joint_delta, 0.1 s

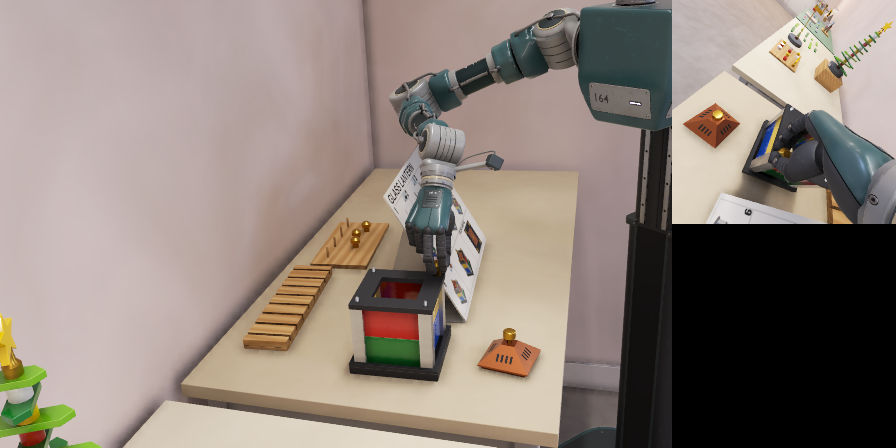R joints 56 48 -75 115 46 -57 34, 493 -46 161, -1 1 -100, 80 60 0, 7, tips 23 38 122, 23 56 124, 6 64 126, -10 43 56, -22 42 51. Torso joints 817. Base. Camera 1223 890 714, -45 -81 -36, -85 51 -9

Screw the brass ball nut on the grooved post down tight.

R454453533534337322773493t497508497i500496498m500486494r500500500l501500500 B500500500
